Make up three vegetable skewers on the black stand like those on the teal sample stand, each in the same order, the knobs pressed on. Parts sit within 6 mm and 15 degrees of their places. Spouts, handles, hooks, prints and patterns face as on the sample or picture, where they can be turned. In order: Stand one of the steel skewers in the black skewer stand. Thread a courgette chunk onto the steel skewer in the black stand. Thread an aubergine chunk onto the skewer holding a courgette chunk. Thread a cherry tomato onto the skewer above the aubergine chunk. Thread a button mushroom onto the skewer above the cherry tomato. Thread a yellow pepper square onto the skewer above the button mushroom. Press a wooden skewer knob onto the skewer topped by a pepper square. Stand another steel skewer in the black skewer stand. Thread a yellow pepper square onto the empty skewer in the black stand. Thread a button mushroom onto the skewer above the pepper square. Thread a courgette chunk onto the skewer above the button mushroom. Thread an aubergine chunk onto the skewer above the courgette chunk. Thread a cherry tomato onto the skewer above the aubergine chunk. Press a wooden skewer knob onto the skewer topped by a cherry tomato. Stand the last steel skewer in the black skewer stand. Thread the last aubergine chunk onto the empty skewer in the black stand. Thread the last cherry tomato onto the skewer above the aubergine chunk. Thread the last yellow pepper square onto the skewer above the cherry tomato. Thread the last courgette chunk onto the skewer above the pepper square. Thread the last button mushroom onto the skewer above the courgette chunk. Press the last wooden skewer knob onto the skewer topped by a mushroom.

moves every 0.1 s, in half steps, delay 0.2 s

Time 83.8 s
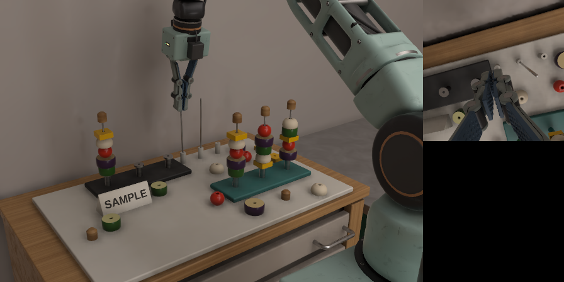C522 R481584525490598514581500559002e528500439

R492438489
R473444469
R454458447
R439476432
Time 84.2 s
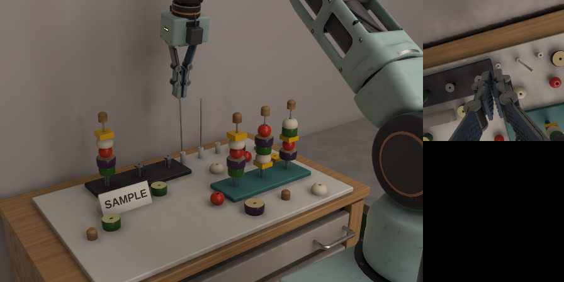C522 R480574524490598514581500559002e529498437

R436488426
R440498431
R449500440
R461502455
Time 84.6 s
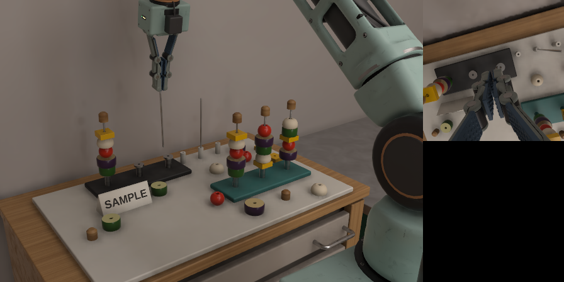C522 R468568511490598514581500559002e525492428

R475500470
R489500487
hold
hold
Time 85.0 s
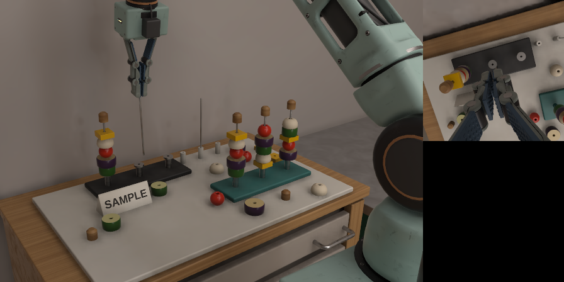C522 R459568501490598514581500559002e522489423

R500500500
hold
R497504501
R496508500
R495510502
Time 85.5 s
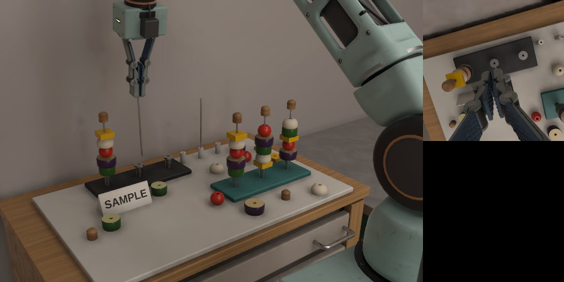C522 R459568500490598514581500559002e522489423

R495510502
R495510502
R495510502
R496508500
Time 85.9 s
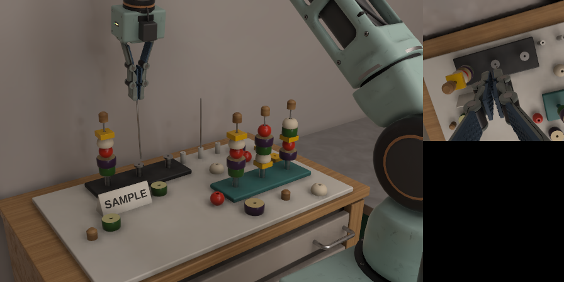C522 R458570500490598514581500559002e521490423

R497510501
R497510501
R500512500
R500510500
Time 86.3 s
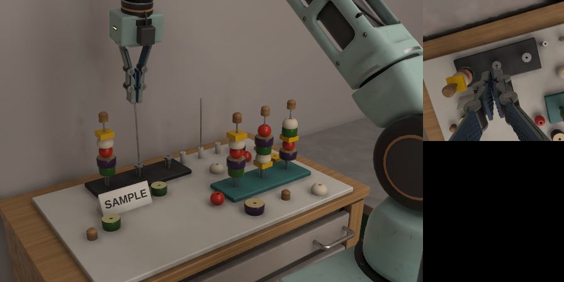C522 R457572501490598514581500559002e520491424

R500510500
R500510500
R500512500
R500510500
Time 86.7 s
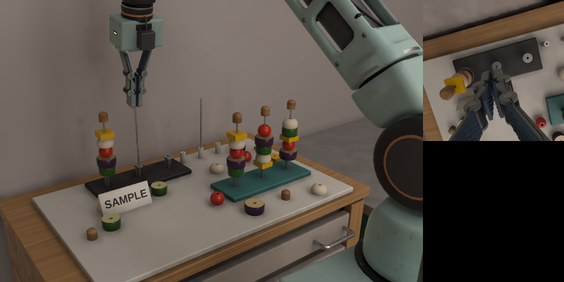C522 R457575501490598514581500559002e520491424

R500510500
R500510500
R500512500
R500512500
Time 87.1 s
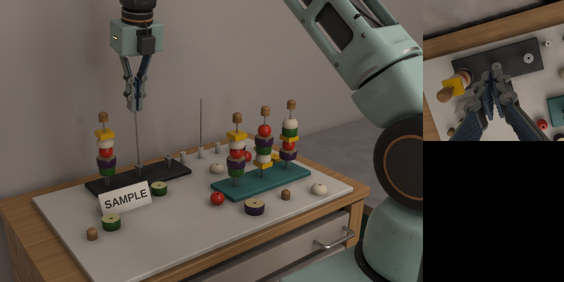C522 R457577501490598514581500559002e520492424

R500512500
R500510500
R500510500
R500510500
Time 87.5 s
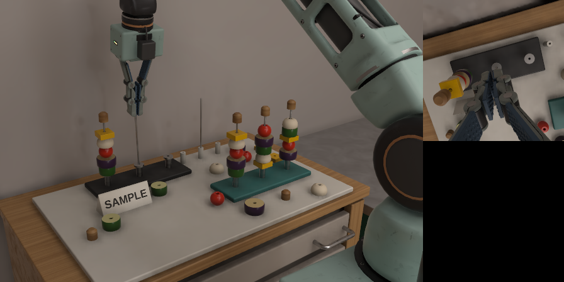C522 R457579501490598514581500559002e519492425

R500510500
R500506500
R500500500
hold
